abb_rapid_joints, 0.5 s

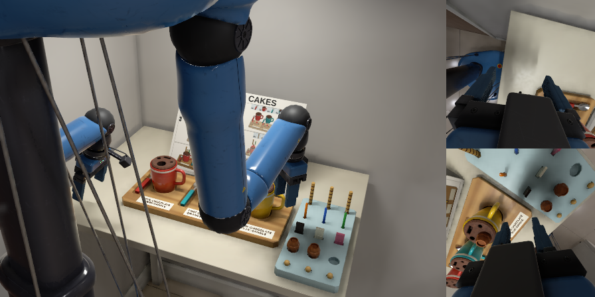R joints -3 3 103 0 -107 35, 453 -197 141, 0 1 -100, -54 -84 -1, 45. L joints 6 -33 124 -16 -94 97, 216 293 102, -7 27 -96, 97 24 0, 94. Torso joints 845. Base. Camera -432 -582 843, 72 47 -51, 56 -83 3
T_ROB_R: MoveAbsJ [-2.8,3.5,103.2,0.3,-106.6,35.3], vmax, fine, tool0;
T_ROB_R: g_MoveTo 44.6;
T_ROB_L: MoveAbsJ [6.4,-32.9,124.5,-16.2,-93.8,96.9], vmax, fine, tool0;
T_ROB_L: g_MoveTo 93.6;
Set_torso [845.0];
Set_base [0.0,0.0,0.0];

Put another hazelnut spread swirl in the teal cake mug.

T_ROB_R: MoveAbsJ [11.9,-0.7,98.5,0.0,-97.7,20.5], vmax, fine, tool0;
T_ROB_L: MoveAbsJ [6.4,-32.9,124.5,-16.2,-93.8,97.0], vmax, fine, tool0;
